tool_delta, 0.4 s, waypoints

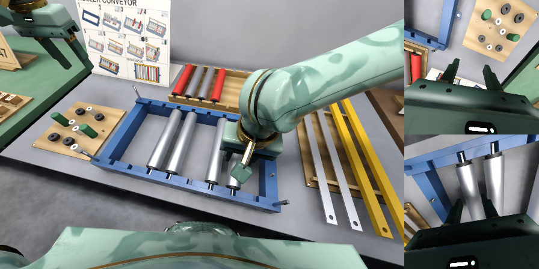R 96 335 139, 0 100 1, -97 0 23, 43. L -349 210 368, 0 100 0, -100 0 7, 56. Base. Head 3 57. Camera 403, 0 84 54, 100 0 0

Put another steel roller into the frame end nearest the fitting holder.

R457410445500500492500 L517371519500498506489 B500500500
